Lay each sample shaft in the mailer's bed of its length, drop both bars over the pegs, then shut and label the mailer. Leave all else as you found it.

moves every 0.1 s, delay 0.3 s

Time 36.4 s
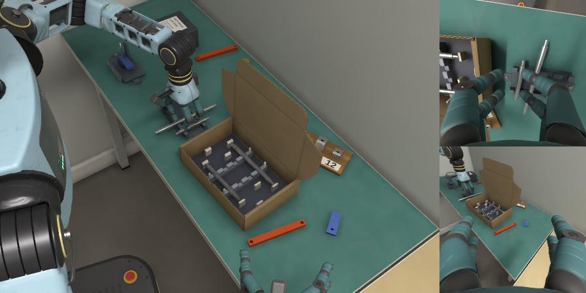C551 R526673325523537590597490479112t519434631i519566631m481566631r481434631e448692278 L475726456504600493439508579024t519520631i519479631m481480631r481520631e404662495

hold
hold
hold
L499505500
L499510500
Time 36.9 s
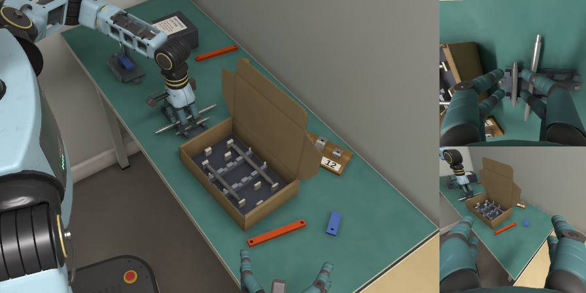C551 R526673325523537590597490479112t519434631i519566631m481566631r481434631e448692278 L474731457505600492444509582024t519520631i519479631m481480631r481520631e403663495

L499516500
L499518500501501500500
L499518500
L499515500t500494500i500505500m500506500r500496500
L499510500500500500500
L499506500t500494500i500505500m500506500r500496500
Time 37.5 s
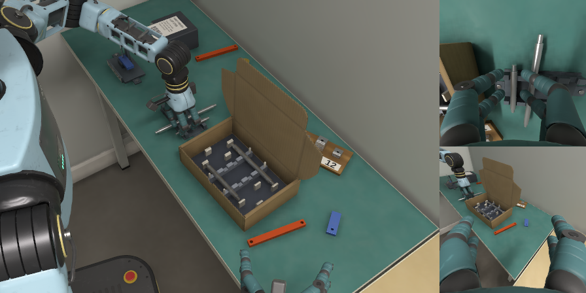C551 R526673325523537590597490479112t519434631i519566631m481566631r481434631e448692278 L474736457505600493444509582024t519520631i519479631m481480631r481520631e404665494

Lt500494500i500505500m500506500r500496501
L499500500t500494500i500505500m500506500r500496501
Lt500494500i500505500m500506500r500496501
L499498500t500499499i500505500m500501499r500495500
L499494500t500497499i500502499m500504498r500498499
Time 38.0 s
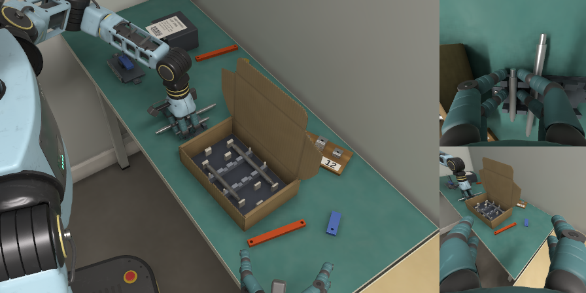C551 R526673325523537590597490479112t519434631i519566631m481566631r481434631e448692278 L474739457505600493444509582010t519512631i519485631m481487631r481513631e404666493

L499488500t500490495i500513494m500516493r500487494
L499479500t500482491i500523487m500527486r500476487
L499473500t500479488i500530482m500533480r500469481
L499473500r500469480
L499478500t500488493i500520487m500530481r500470481
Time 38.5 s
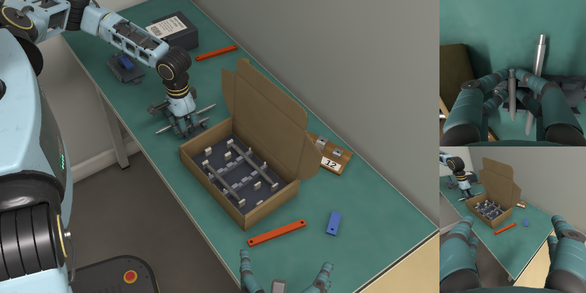C551 R526673325523537590597490479112t519434631i519566631m481566631r481434631e448692278 L474737457505600493444509582004t519509631i519488631m481489631r481511631e404665494

L499486500m500530481
hold
hold
hold
L500492499
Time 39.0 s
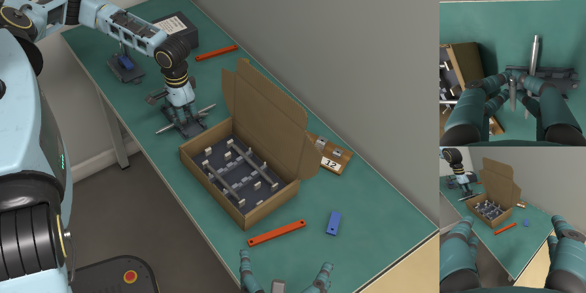C551 R526673325523537590597490479112t519434631i519566631m481566631r481434631e448692278 L474729457505600493444509582000t519502628i519496627m481490631r481511631e403662495

L501484498500502499500
L506480493500510498500
L512482488501519496500
L518486482501527494500e519500496
L521491480501531493500
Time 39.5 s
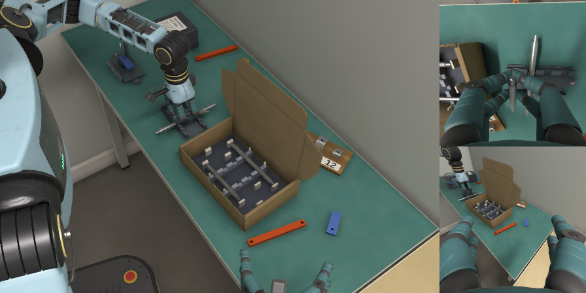C551 R526673325523537590597490479112t519434631i519566631m481566631r481434631e448692278 L474725456505600493447509584000t519502628i519496627m481490631r481511631e403661495

L522494479501532493500
L522496479501532493500
L523496478501533493500
L523497478501533493500
L524498478501533493500
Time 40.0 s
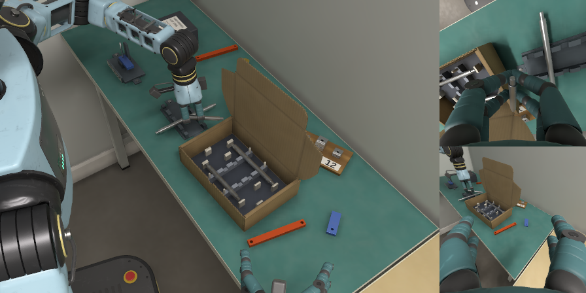C551 R526673325523538590597490479112t519434631i519566631m481566631r481434631e448692278 L483721449510599491486511599000t519502628i519496627m481490631r481511631e412663493

L525499478501532493500
L526500478501532493500
L526501478501533493500
L527501478500533492500
L528501478500533492500
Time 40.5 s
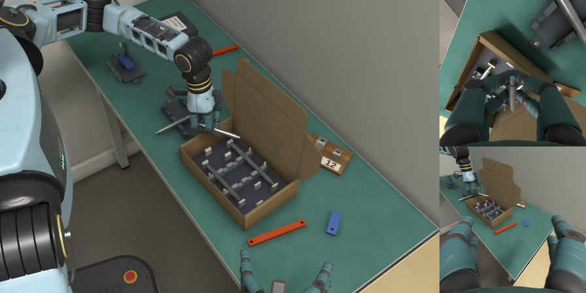C551 R526673325523538590597490479112t519434631i519566631m481566631r481434631e448692278 L494721439514598486534508594000t519502628i519496627m481490631r481511631e422665488

L527502479500531492500
L525504480501529493500
L518509485501521495500
L510513491501513497500
L504511497500506498500
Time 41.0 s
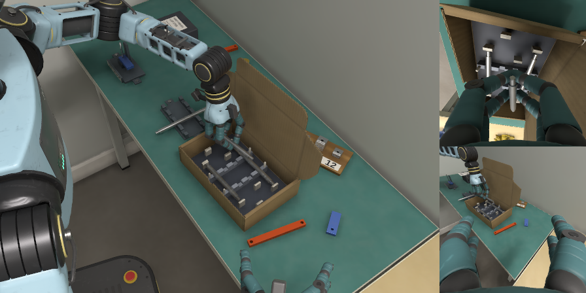C551 R526673325523538590597490479112t519434631i519566631m481566631r481434631e448692278 L506722430516597480573503569000t519502628i519496627m481490631r481511631e432666482

hold
hold
hold
hold
L499505500
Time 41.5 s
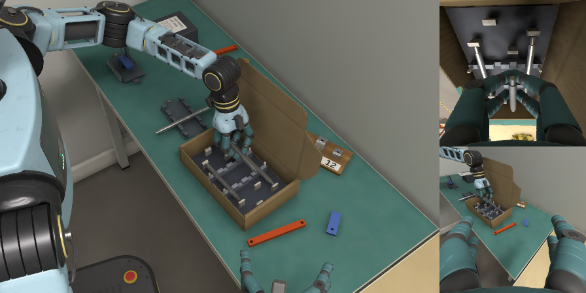C551 R526673325523537590597490479112t519434631i519566631m481566631r481434631e448692278 L509726428516596479580500559000t519502628i519496627m481490631r481511631e434668479

L499512500
L498520501500499500500
L498524501e501506496
L498524501
L499520501
L499516500
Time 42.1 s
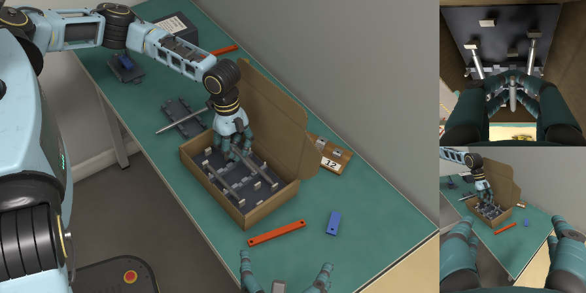C551 R526673325523537590597490479112t519434631i519566631m481566631r481434631e448692278 L509730428516596479580500560000t519502628i519496627m481490631r481511631e434669478

L499513501
L498508500
hold
hold
hold
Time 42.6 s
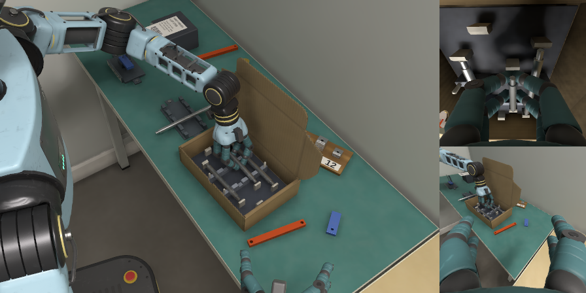C551 R526673325523537590597490479112t519434631i519566631m481566631r481434631e448692278 L509738428516596479580500560000t519502628i519496627m481490631r481511631e434671477

L499499501
hold
hold
hold
Lt499490494i500516490m500526484r500475485
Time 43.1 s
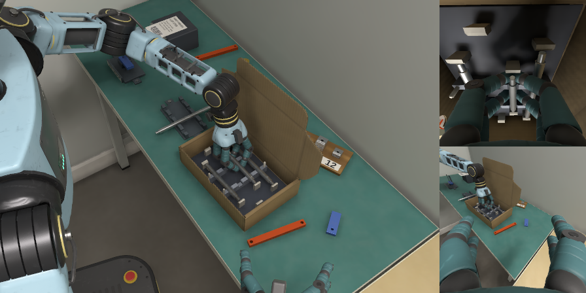C551 R526673325523537590597490479112t519434631i519566631m481566631r481434631e448692278 L509739428516596479580500560000t519502628i519496627m481490631r481511631e434672477

Lt499501499i500503498m500511494r500488494
Lt499512502i500490503m500496499r500503499
Lt500514503i500487504m500493500r500506500
Lm500492500r500507500
Lt500509502i500492502
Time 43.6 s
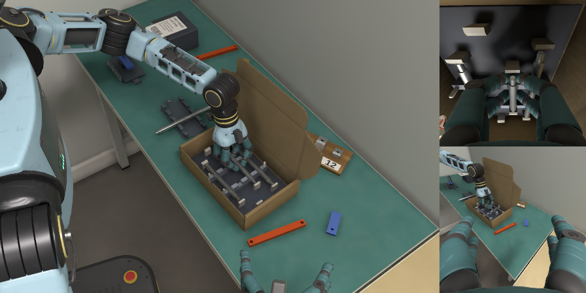C551 R526673325523537590597490479112t519434631i519566631m481566631r481434631e448692278 L509739428516596479580500560000t519505628i519495628m481489631r481512631e434672477

Lt500507501i500494501m500498500r500503500
Lt500507501i500495501r500500501
Lr500499500
Lt500506502
Lt500506502i500497501
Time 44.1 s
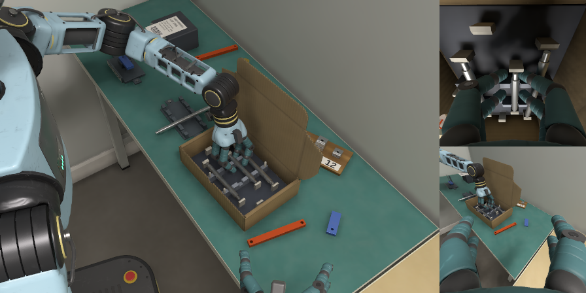C551 R526673325523537590597490479112t519434631i519566631m481566631r481434631e448692278 L508738428516596479580500560016t519516630i519484631m481482631r481519631e434672477

hold
Lt500506502
Lr500499500
L500500502i500499500
hold
hold
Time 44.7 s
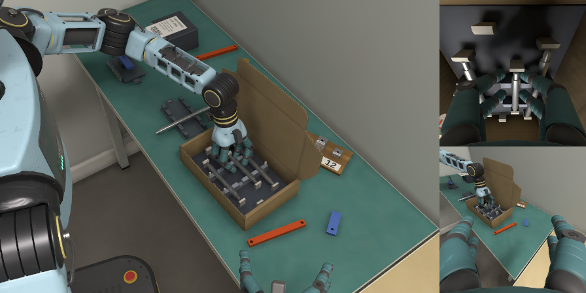C551 R526673325523537590597490479112t519434631i519566631m481566631r481434631e448692278 L508738428516597479580500560020t518517631i519481631m481482631r481518631e434671477

L502493502i500501500
L502483503500500500500i500502500
L501467503500499501500
L497454504500496501500i500501500
L490457508500487503500t500499499
L483468513501478504500t500496499
L478483518501471506500
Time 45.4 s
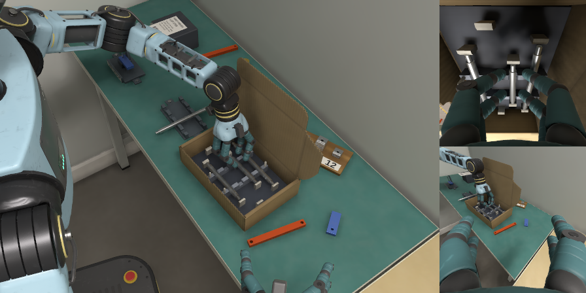C551 R526674325523537590597491479112t519434631i519566631m481566631r481434631e448692278 L509729429516597480579500562024t518522633i519482631m481482631r481517631e434668479

L476493520501468506500
L476498522501467507500
L475500521501466507500
L475500522501466507500
L474501522501467507500e483496511
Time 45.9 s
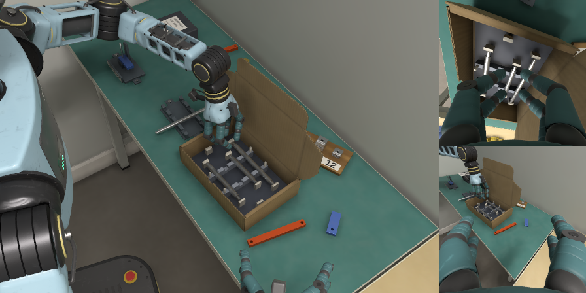C551 R526673325523537590597491479112t519434631i519566631m481566631r481434631e448692278 L501721436515598487550504587020t518518632i519482631m481482631r481517631e428666484

L473501524501467507500
L471501526502467507500
L469501528502467506500
L466501530501467506500
L462501533501467506500
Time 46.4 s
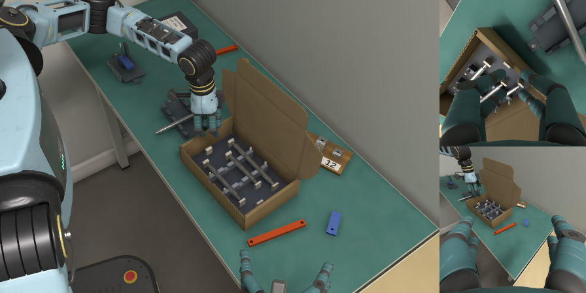C551 R526673325523537590597490479112t519434631i519566631m481566631r481434631e448692278 L490722445510599495503505600020t518518632i519482631m481482631r481517631e420664489

L459502536501467506500
L460508536501470506500
L464515532501474505500
L476520522501483503500
L487522511500491502500
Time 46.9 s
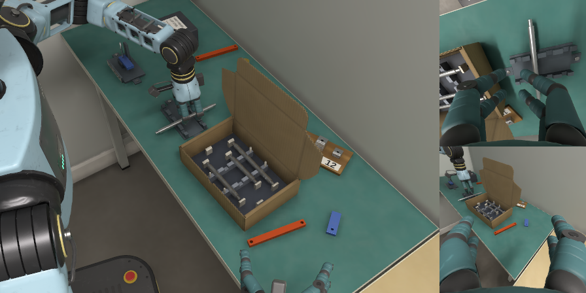C551 R526673325523537590597490480112t519434631i519566631m481566631r481434631e448692278 L475723459503600499457502590020t518518632i519482631m481482631r481517631e406661495

L495516503
hold
hold
hold
L499500500
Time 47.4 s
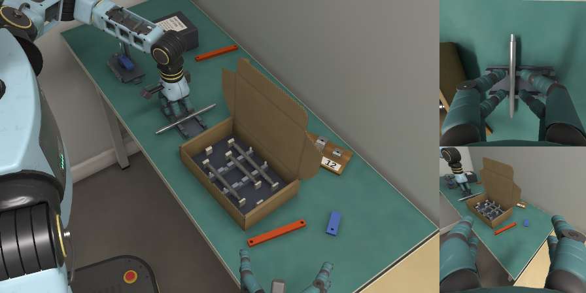C551 R526673325523538590597490479112t519434631i519566631m481566631r481434631e448692278 L469730464500600500444500583020t518518632i519482631m481482631r481517631e400661496

hold
L500503500
L500507500
L499513499
L499517499
L499519500
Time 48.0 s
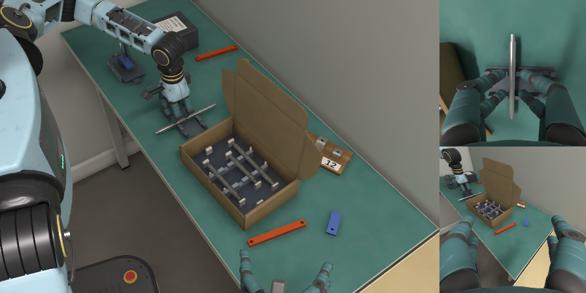C551 R526673325523537590597490479112t519434631i519566631m481566631r481434631e448692278 L469731464500600500444500583020t518518632i519482631m481482631r481517631e400661496

L499517500
L499513500t500494500i500506500m500504501r500495500
L499508500
Lt500494500m500504500r500495500
Lt500494500i500506500m500506500r500495500
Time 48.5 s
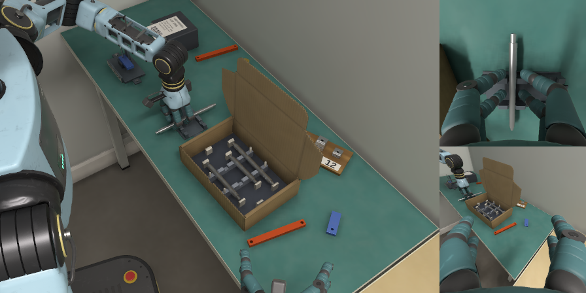C551 R526673325523538590597490479112t519434631i519566631m481566631r481434631e448692278 L469738464500600500444500583018t518517632i519483631m481483631r481517631e401664495

L499499500t500498500i500501500m500506500r500495500
Lt500498499i500502499m500501499r500499499
L499496500t500490495i500514493m500512494r500488494
L499492500t500483491i500525486m500523487r500477487
L499483500t500478488i500532480m500531481r500469481
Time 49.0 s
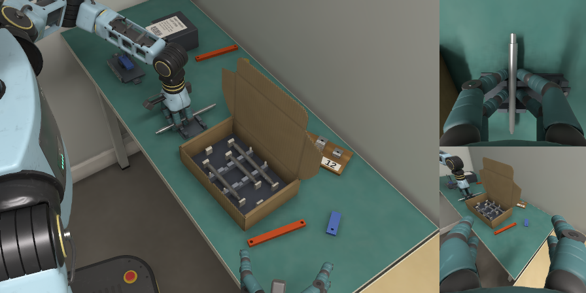C551 R526673325523537590597490479112t519434631i519566631m481566631r481434631e448692278 L469739464500600500444500583009t518512632i519487632m481487632r481512632e401664495

L500475500
L500471500501500500500i500531481r500471482
L499474500r500472483
L499481500
hold
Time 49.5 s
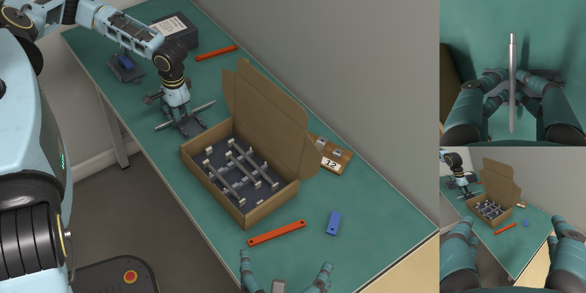C551 R526673325523537590597490479112t519434631i519566631m481566631r481434631e448692278 L469732464500600500444500583005t518510630i519488631m481488631r481510630e401662495

hold
hold
hold
L499492500
L500485498500498500500
L506480492500491499500e509496500
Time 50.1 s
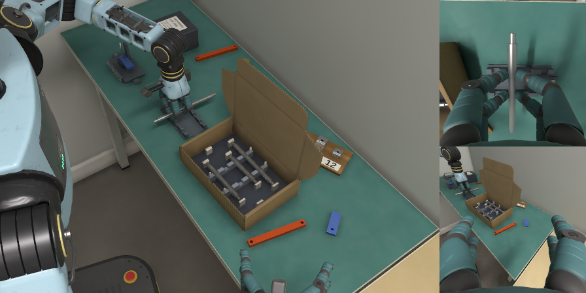C551 R526673325523537590597490479112t519434631i519566631m481566631r481434631e448692278 L469728464500600500444500583005t518510630i519488631m481488631r481510630e400660496

L512481484500482499500e518501497
L518486477501475499500e526507493
L521491474501470500500
L523494472501469500500
L523495471500468499500
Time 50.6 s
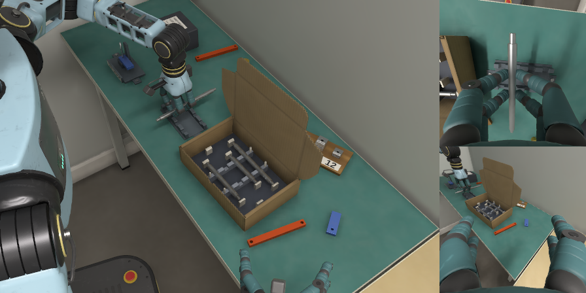C551 R526673325523538590597490479112t519434631i519566631m481566631r481434631e448692278 L472722460500600500431500573005t518510630i519488631m481488631r481510630e405660495

L523496471500468499500
L523497470501467499500t500481490
L524497469501467499500
L525497468501468499500
L526498466501468499500
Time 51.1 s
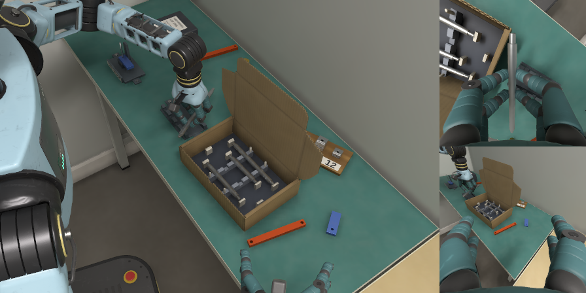C551 R526673325523538590597490479112t519434631i519566631m481566631r481434631e448692278 L482720449499600501406499535005t518510630i519489631m481488631r481510630e418666489

L527498464501468499500
L530499462501468499500
L531499459501468499500e537505463
L534500456500468499500e537503458
L534501454500468499500e536501454
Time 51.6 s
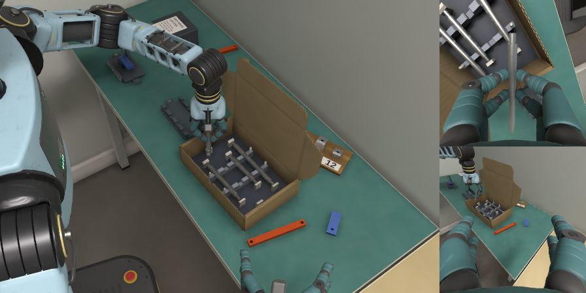C551 R526673325523538590597490479112t519434631i519566631m481566631r481434631e448692278 L494720435498600502401499488005t518510630i519489631m481488631r481510630e433671478

L533502456501470499500e532500453
L528504461501474499500e527499456
L520508473501482499500e517500467
L511512485500489499500e508502480
L504510494
